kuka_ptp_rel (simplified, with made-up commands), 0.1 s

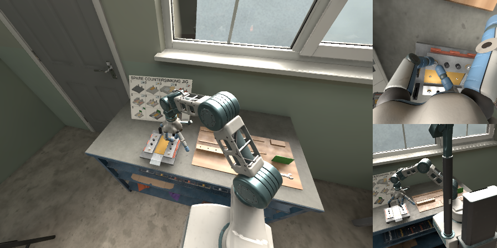R joints 1 -55 41 81 -3 60 -87, 476 371 59, -5 -2 -100, -81 58 3, 11, tips 0 -15 157, 124 0 138, 0 15 157, -124 0 138. Torso joints 578. Base. Camera 17 182 728, 65 16 -74, 24 -97 0

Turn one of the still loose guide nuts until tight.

GRIP(9.8)
SET_thumb({thumb_x 0.0, thumb_y 2.1, thumb_z 0.0})
SET_middle({middle_x 0.0, middle_y -2.6, middle_z 0.2})
